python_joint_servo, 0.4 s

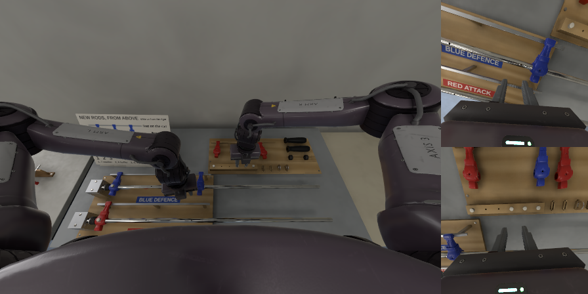R joints 90 27 -112 100 -69 -3 -21, 438 -94 117, -2 0 -100, 5 -100 0, 31. L joints 86 41 -112 128 -72 -17 7, 306 138 119, 0 1 -100, 20 -98 -1, 31. Torso joints 822. Base. Head 0 56. Camera 127 0 713, 56 0 -83, 0 -100 0
right.servo_j([1.572, 0.468, -1.950, 1.738, -1.198, -0.049, -0.367])
right.gripper.move(0.031)
left.servo_j([1.507, 0.715, -1.960, 2.238, -1.261, -0.303, 0.118])
left.gripper.move(0.031)
torso.move(0.822)
base.move(0.000, 0.000, 0.000)
head.move(0.000, 0.977)

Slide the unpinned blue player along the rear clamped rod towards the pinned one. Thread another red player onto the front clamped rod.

right.servo_j([1.572, 0.579, -2.019, 1.561, -1.140, 0.018, -0.665])
left.servo_j([1.541, 0.508, -1.965, 2.140, -1.238, -0.242, 0.034])
torso.move(0.821)
head.move(0.001, 0.975)
